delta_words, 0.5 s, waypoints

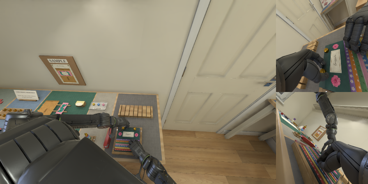R -52 700 214, -43 76 48, -51 -65 57, 0, tips 9 34 101, 17 39 104, 4 42 106, -10 48 101, -23 40 92. L -93 688 319, 1 100 -2, -84 0 -54, 22, tips 12 -22 104, 20 -57 105, 5 -57 106, -8 -34 55, -18 -33 50. Base. Head 33 46. Camera 739, 0 72 69, 100 0 0

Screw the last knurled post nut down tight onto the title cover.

R down 2 tipaway 0t499498501i500499499m500496498r500501500l500500500 L left 8 up 1 away 5 tipaway 1 ccw 43 tipleft 1 close 9t500496500i500504500m500505499r500500499l500500500 B500500500
